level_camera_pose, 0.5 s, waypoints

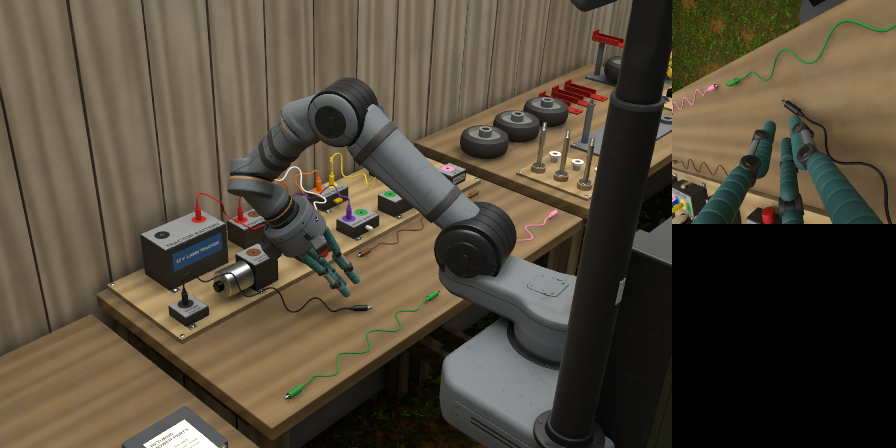R 26 882 1302, 56 82 13, -20 28 -94, 21. Base. Camera 937, 0 50 87, 100 -1 0
R506720575556582513480528406021 B500500500

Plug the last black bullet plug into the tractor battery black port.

R509727572582557506478541411021
